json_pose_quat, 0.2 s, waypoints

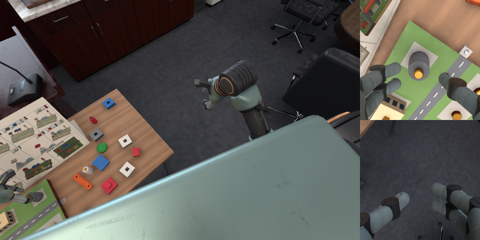R 424 -266 304, 45 0 -89, 77 -50 39, 27, tips 0 -23 145, 12 22 146, -12 22 146. L 382 545 104, 0 1 -100, -65 -76 0, 48, tips 0 33 145, 12 -32 147, -12 -32 147. Base. Camera 111 -23 830, 43 -18 -89, -38 -92 0
{"right": {"position": [0.424, -0.266, 0.304], "rotation": [0.116, 0.843, 0.485, 0.203], "gripper": 0.027, "thumb": [0.000, -0.023, 0.145], "index": [0.012, 0.022, 0.146], "middle": [-0.012, 0.022, 0.146]}, "left": {"position": [0.382, 0.545, 0.104], "rotation": [0.002, -0.938, 0.346, 0.002], "gripper": 0.048, "thumb": [0.000, 0.033, 0.145], "index": [0.012, -0.032, 0.147], "middle": [-0.012, -0.032, 0.147]}, "base": [0.000, 0.000, 0.000]}

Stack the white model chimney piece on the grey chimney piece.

{"left": {"position": [0.387, 0.523, 0.116], "rotation": [-0.001, -0.929, 0.371, 0.000], "thumb": [0.000, 0.034, 0.145], "middle": [-0.012, -0.033, 0.147]}}
